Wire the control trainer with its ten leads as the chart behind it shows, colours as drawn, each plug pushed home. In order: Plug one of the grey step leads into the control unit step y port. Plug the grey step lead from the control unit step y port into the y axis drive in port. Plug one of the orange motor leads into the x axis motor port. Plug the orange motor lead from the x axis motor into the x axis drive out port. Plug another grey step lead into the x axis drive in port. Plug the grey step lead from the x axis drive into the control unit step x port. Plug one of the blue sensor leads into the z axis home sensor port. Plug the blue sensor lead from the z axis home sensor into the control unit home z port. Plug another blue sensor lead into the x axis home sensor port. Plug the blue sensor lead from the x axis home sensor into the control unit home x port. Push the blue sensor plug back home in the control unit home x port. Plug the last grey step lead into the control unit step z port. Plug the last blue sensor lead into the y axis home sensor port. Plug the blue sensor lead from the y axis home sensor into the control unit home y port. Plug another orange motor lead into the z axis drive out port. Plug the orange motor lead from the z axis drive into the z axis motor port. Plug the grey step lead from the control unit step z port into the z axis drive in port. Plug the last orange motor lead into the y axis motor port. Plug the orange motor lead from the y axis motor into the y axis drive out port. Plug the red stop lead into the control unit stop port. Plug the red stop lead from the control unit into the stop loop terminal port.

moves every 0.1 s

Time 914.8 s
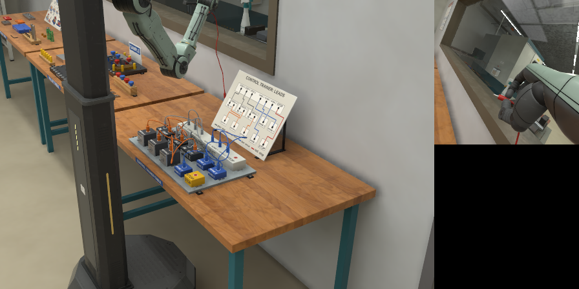C526 R489644912494579561523442578000t524546628i524570631m508554575r487551568e457675799

hold
hold
hold
hold
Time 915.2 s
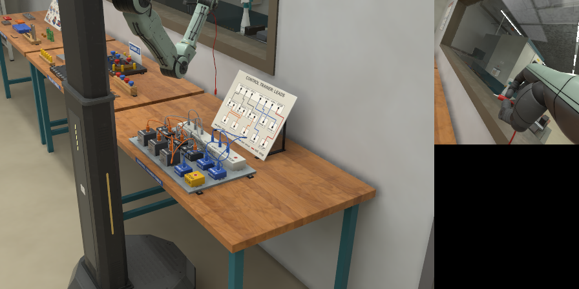C526 R489644912494579561523442578000t524546628i524570631m508554575r487551568e457675799

hold
hold
hold
hold
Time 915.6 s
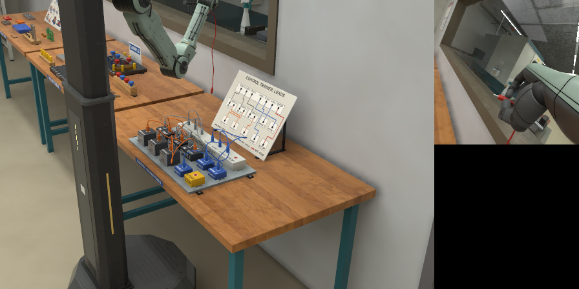C526 R489644912494579561523442578000t524546628i524570631m508554575r487551568e457675799

hold
hold
hold
hold
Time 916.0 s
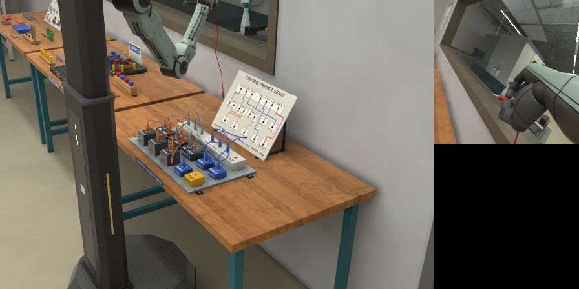C526 R489644912494579561523442578000t524546628i524570631m508554575r487551568e457675799

hold
hold
hold
hold
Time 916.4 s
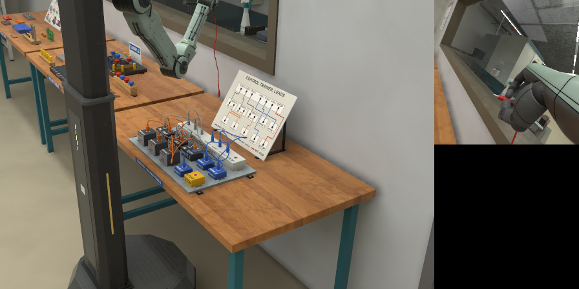C526 R489644912494579561523442578000t524546628i524570631m508554575r487551568e457675799

hold
hold
hold
hold
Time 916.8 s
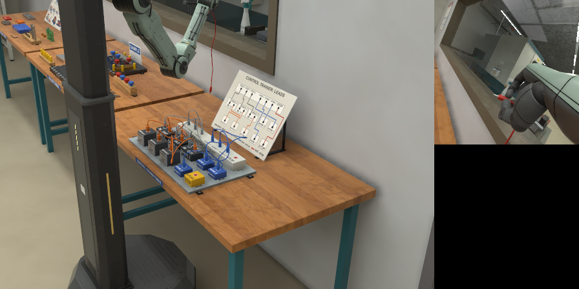C526 R489644912494579561523442578000t524546628i524570631m508554575r487551568e457675799

hold
hold
hold
hold
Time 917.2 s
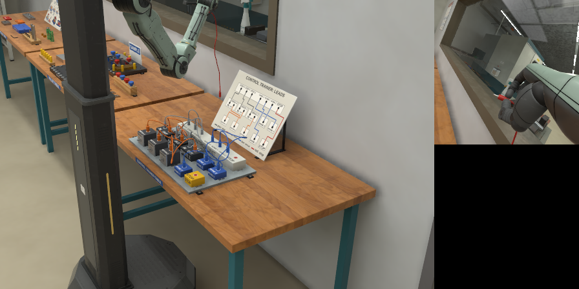C526 R489644912494579561523442578000t524546628i524570631m508554575r487551568e457675799

hold
hold
hold
hold
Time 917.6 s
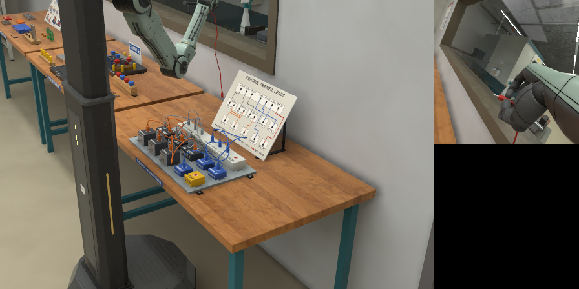C526 R489644912494579561523442578000t524546628i524570631m508554575r487551568e457675799

hold
hold
hold
hold
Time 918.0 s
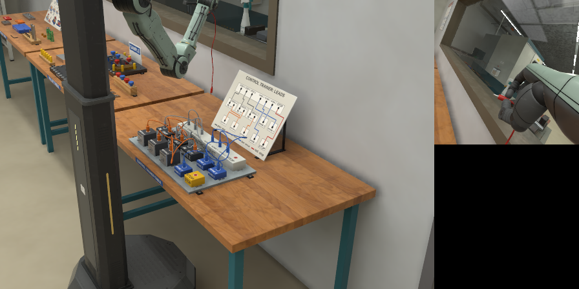C526 R489644912494579561523442578000t524546628i524570631m508554575r487551568e457675799

hold
hold
hold
hold
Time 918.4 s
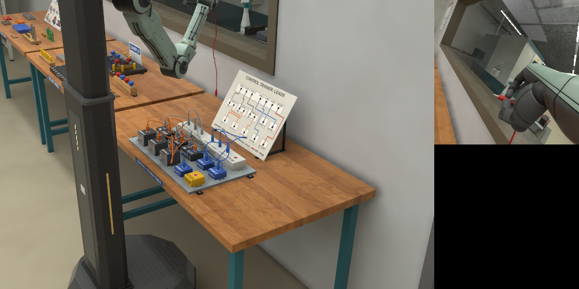C526 R489644912494579561523442578000t524546628i524570631m508554575r487551568e457675799

hold
hold
hold
hold
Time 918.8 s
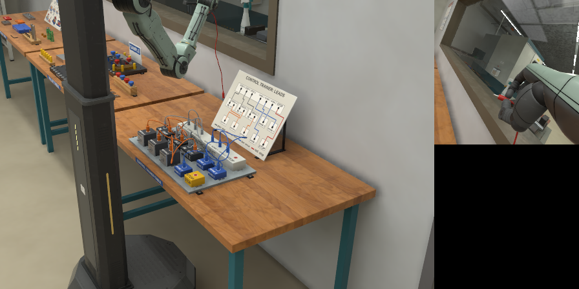C526 R489644912494579561523442578000t524546628i524570631m508554575r487551568e457675799

hold
hold
hold
hold
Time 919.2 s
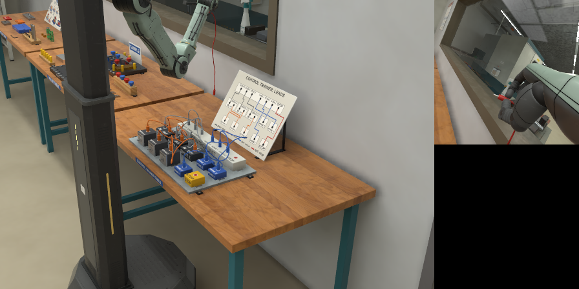C526 R489644912494579561523442578000t524546628i524570631m508554575r487551568e457675799

hold
hold
hold
hold
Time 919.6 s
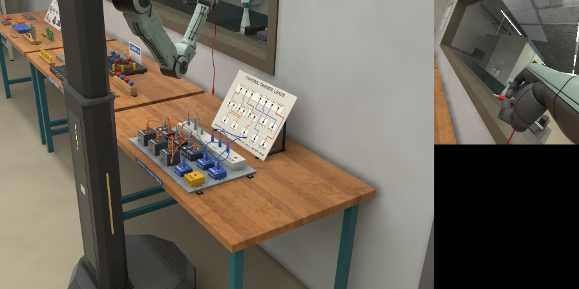C526 R489644912494579561523442578000t524546628i524570631m508554575r487551568e457675799

hold
hold
hold
hold
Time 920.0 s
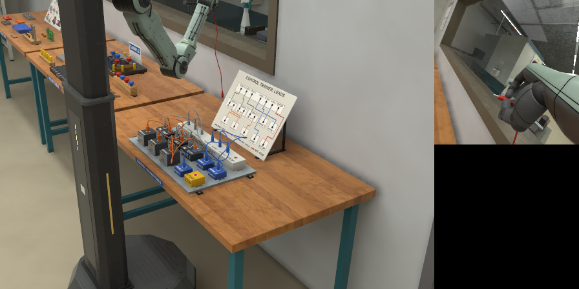C526 R489644912494579561523442578000t524546628i524570631m508554575r487551568e457675799

hold
hold
hold
hold
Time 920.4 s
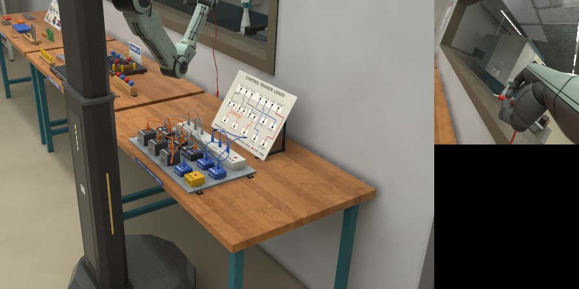C526 R489644912494579561523442578000t524546628i524570631m508554575r487551568e457675799

hold
hold
hold
hold
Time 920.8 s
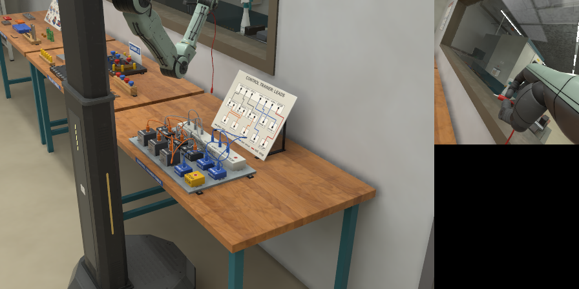C526 R489644912494579561523442578000t524546628i524570631m508554575r487551568e457675799

hold
hold
hold
hold
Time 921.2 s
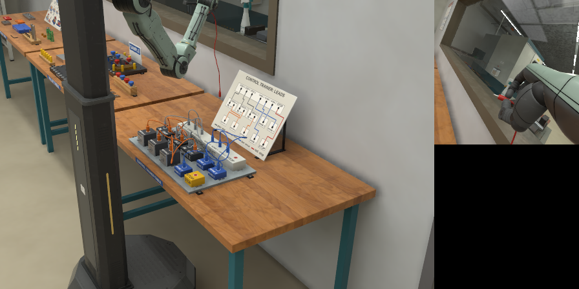C526 R489644912494579561523442578000t524546628i524570631m508554575r487551568e457675799

hold
hold
hold
hold
